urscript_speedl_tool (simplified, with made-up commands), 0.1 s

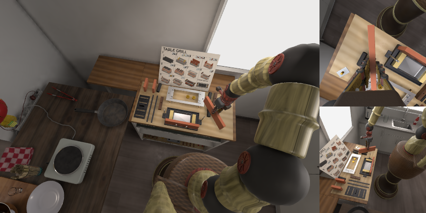R 374 905 370, 1 100 0, -93 1 -36, 18. Base. Camera 1048, 0 91 41, 100 0 0

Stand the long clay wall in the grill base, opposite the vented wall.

speedl(in_tool([-0.121, 0.146, -0.011, -0.01, 0.00, -0.95]), a=5)
rq_move(255)
set_base([0.000, 0.000, 0.00])
